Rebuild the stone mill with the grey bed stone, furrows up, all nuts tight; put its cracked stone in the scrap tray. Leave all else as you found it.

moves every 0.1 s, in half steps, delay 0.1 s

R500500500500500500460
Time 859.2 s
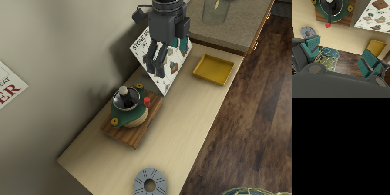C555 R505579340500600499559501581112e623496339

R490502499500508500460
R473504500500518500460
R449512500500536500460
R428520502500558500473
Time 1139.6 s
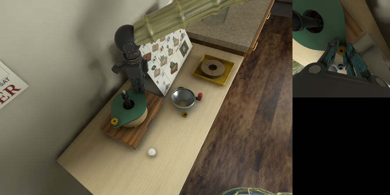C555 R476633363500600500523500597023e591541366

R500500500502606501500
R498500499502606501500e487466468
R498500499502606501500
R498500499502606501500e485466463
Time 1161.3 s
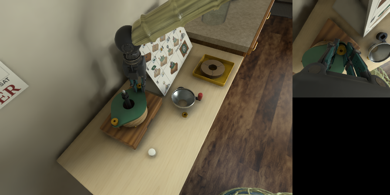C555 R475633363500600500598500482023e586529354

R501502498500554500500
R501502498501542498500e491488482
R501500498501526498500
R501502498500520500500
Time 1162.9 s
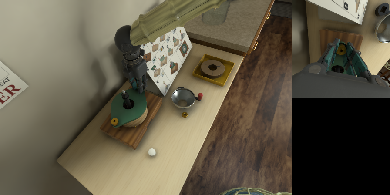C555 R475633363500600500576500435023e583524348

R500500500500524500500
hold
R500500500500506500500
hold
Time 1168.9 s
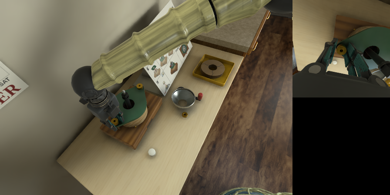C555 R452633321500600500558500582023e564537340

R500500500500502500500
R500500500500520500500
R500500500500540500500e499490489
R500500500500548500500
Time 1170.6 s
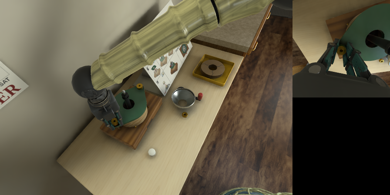C555 R452633321500600500591500541023e563531334

R500500500500522500500
hold
hold
R500500500500510500500
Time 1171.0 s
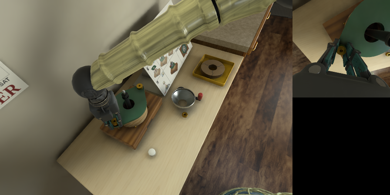C555 R452633321500600500595500530023e563530333

R500500500500518500500
Re499500497
hold
hold
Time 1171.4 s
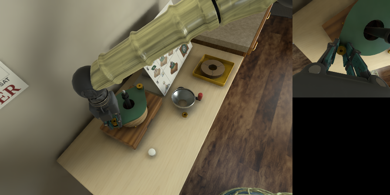C555 R452633321500600500597500524023e563530332

hold
R500500500501504498512
hold
R500500500502502501500
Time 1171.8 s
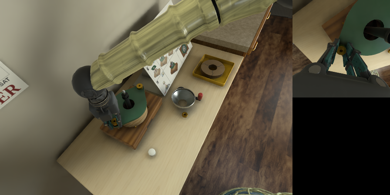C555 R452633321501600500597500523034e563530332

hold
R500490500500500500500
R500472500
R507462498500502500500
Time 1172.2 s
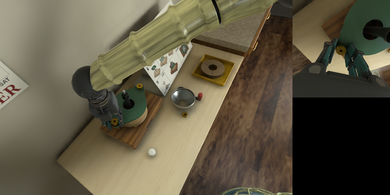C555 R452632321500600500597500522035e564529331

R520462498500504500500
R544472500500510500500e539466510
R573480503500516500500e561452518
R594486507500522500540e575444516
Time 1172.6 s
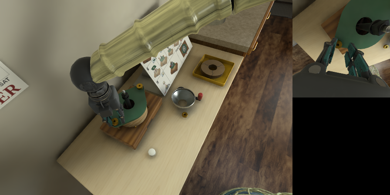C555 R459625321500600500599500517035e572520333

R604490515500526500540e579444515
R603498525500528500540e579450515
R600506536499532497540e575458516
R596512548499534497540e568468516
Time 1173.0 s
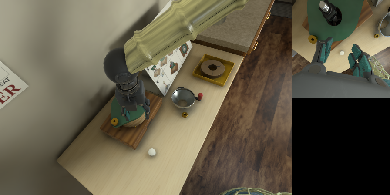C555 R481624326499600500600501497083e590509336

R588520558501536498525e564474517
R580526564500536500500e553484517
R573534566500536500500e544490519
R571542567501534498500e536496518
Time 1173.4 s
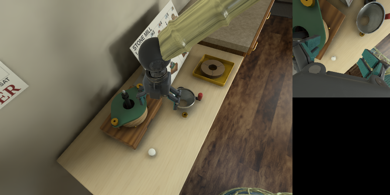C555 R500628339499600500595501470112e602505340

R569546566501532498500e530500518
R567552560501530498500e522502516
R567558551500528500500e518504514
R557556539500522500500e511506512
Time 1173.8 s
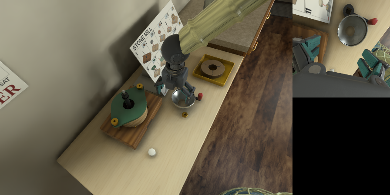C555 R515640353500600500585500448112e608506345

R541546524501514498500e499506508
R522530509501506498500e494504504
Re496502501
R503502499
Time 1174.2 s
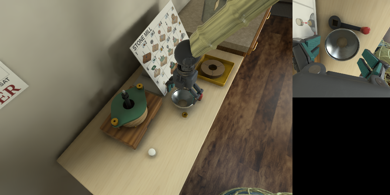C555 R523648358500600499580500440112e608507346

hold
hold
R500512500
R501524498502502501500
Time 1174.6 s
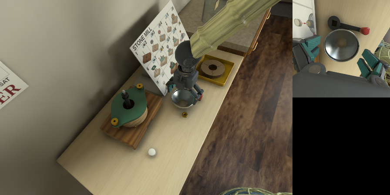C555 R523649358500600500580500440112e608507346

R501532498
R501530498500500500500e485514508
R501524498e490514511
R500518500e492508506
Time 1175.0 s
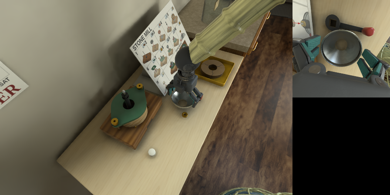C555 R523655357500600500580500440112e604510347

Re495504503
hold
hold
R502500501500500500490
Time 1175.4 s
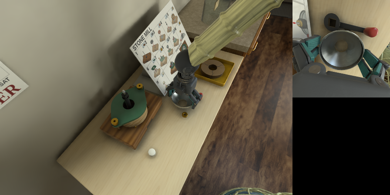C555 R523657357500600500580500440112e603510347

hold
hold
hold
hold
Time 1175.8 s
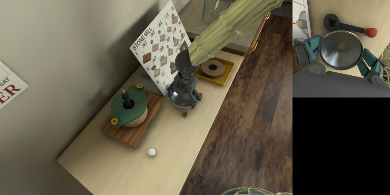C555 R523657358500600500580500440106e603510347

R499500497500500500495
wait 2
R500500500
R500496500
R500482500
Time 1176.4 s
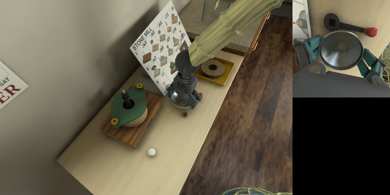C555 R523657357500600500580500440106e603510347

R496460499
R485436493500494500500e528480490
R470420488500490500500e526480490
R454410487500486500500e518482489
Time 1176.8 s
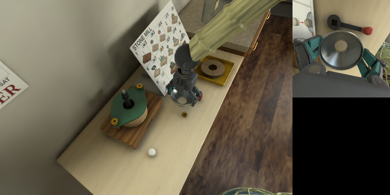C555 R521647357500600500582500442106e609506345

R444406484500484500500e510486489
R441406481500482500500e504490487
R441408481500480500500e495492488
R437412482500480500500e487496487
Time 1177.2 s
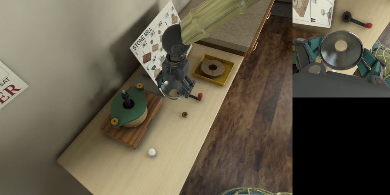C555 R509626353500600500588500453106e610503342

R432414482500480500500e479500487
R428418481500478500500e472504489
R424422482500476500500e464506488
R418430480500476500500e452512486
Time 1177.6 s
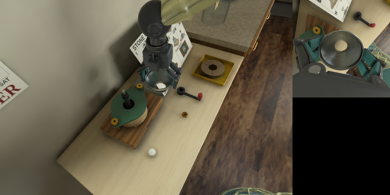C555 R494607349500600500595500468106e603504339

R411440477500476500500e442520483
R407458476500476500500e432528484
R408478479499478502500
R423504484501482503500
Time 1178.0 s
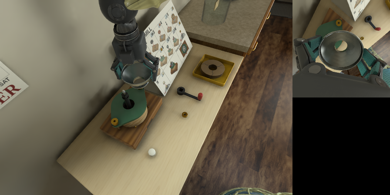C555 R475596344501600500599499486106e588510336

R443528488501486503500
R465556491499492502500
R485578495e473532512
R496592501e480530517
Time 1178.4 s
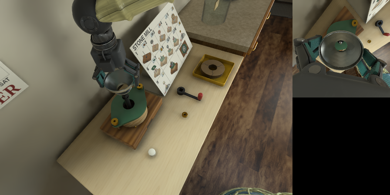C555 R464604341500600500600500495106e579517335

R502594501e481528515
R503578499e484524512
R501556498e487518508
R500526500e494510504
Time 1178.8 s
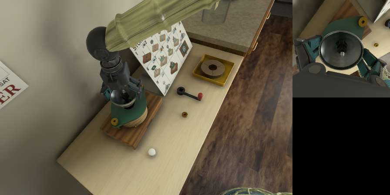C555 R463623341500600500600500495106e575522338

R502508501e499504502
Re502500501
hold
hold
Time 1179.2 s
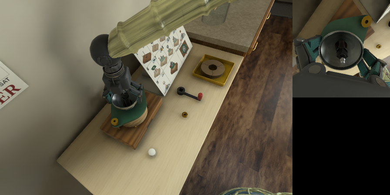C555 R463625342500600500600500495106e575523338

R501500503
R504502506502500501500
R503504505
R502508501
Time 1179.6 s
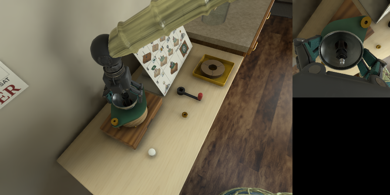C555 R464626343500600500600500495106e575522338

R501510498
R500510500
R500508500
R500510500
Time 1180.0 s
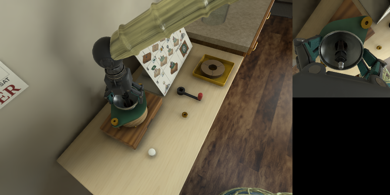C555 R464628343500600501600500495106e575523338

R499510497
R500498500
R500498500
hold
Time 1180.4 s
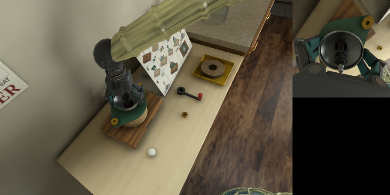C555 R464629343500600501600500495106e574523338

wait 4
R501500498
R501504498500500500510
hold
hold
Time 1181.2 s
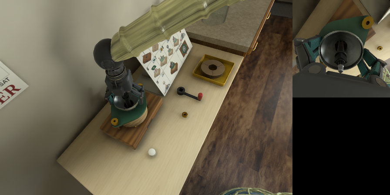C555 R464629343500600500600500495112e574523338

hold
R500496500
R500482500
R498466499
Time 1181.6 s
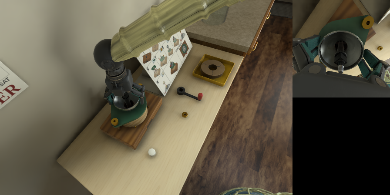C555 R464628343500600501600500495112e575523338

R498448499500498500500
R500436500500494500500e516484497
R503426509501486498500e522486505
R508420521501476498460
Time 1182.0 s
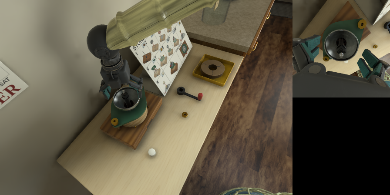C555 R464615343500600501600500500112e578519338

R517434531498470499460
R531458535498468499460
R548484545500466500462
R562506548500462500500e561502551
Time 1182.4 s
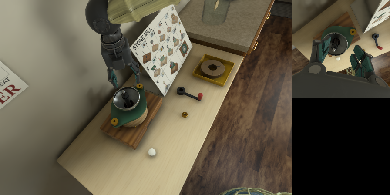C555 R470605352500600500597500525057e587517343

R571528548501464498500e565510559
R575546547501466498500e563514558
R574558543498470499500
R572562538498472499500
